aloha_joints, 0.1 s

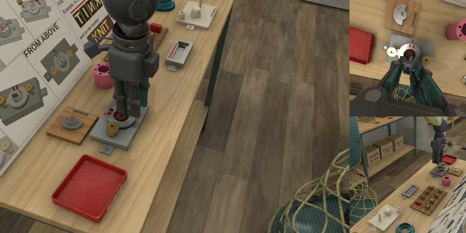R joints 141 5 7 98 -12 -43 46, 778 -196 81, 0 0 -100, -56 -83 0, 24. Torso joints 572. Camera 851 293 567, -22 -65 -73, -97 24 8
[2.453, 0.079, 0.127, 1.715, -0.212, -0.757, 0.803, 0.21, 0.572]

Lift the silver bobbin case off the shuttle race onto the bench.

[2.481, 0.069, 0.147, 1.799, -0.223, -0.712, 0.818, 0.14, 0.571]
